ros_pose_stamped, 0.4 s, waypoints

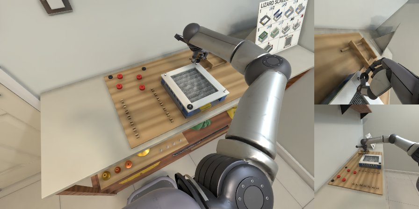R 535 -476 970, 0 0 -100, 10 -99 0, 10, tips 15 23 91, 15 54 92, 5 37 55, -8 36 48. Base. Head -27 56. Camera 115 -35 1416, 51 -25 -83, -45 -89 0
pose: {position: {x: 0.5348, y: -0.4760, z: 0.9703}, orientation: {x: 0.999, y: 0.051, z: 0.001, w: 0.000}}
gripper: {position: 0.0098}
thumb: {thumb_x: 0.0146, thumb_y: 0.0232, thumb_z: 0.0906}
index: {index_x: 0.0151, index_y: 0.0538, index_z: 0.0916}
middle: {middle_x: 0.0052, middle_y: 0.0374, middle_z: 0.0546}
ring: {ring_x: -0.0084, ring_y: 0.0358, ring_z: 0.0483}
base: {forward: 0.0000, left: 0.0000, turn_left: 0.000}
head: {pan: -0.464, tilt: 0.970}

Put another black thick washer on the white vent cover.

pose: {position: {x: 0.5363, y: -0.4748, z: 0.9648}, orientation: {x: 0.999, y: 0.055, z: 0.000, w: 0.002}}
gripper: {position: 0.0000}
thumb: {thumb_x: 0.0149, thumb_y: 0.0269, thumb_z: 0.0888}
index: {index_x: 0.0155, index_y: 0.0512, index_z: 0.0901}
ring: {ring_x: -0.0083, ring_y: 0.0349, ring_z: 0.0482}
base: {forward: -0.0007, left: -0.0009, turn_left: 0.000}
